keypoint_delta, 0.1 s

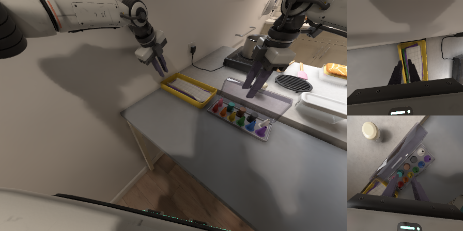R 297 274 382, 2 100 5, -9 6 -99, 46. L -50 284 548, 26 90 35, 59 -43 68, 20. Base. Head 10 48. Camera 425, 0 74 67, 100 0 0

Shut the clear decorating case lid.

R503491498512499505492501499 L500500500 B500500500
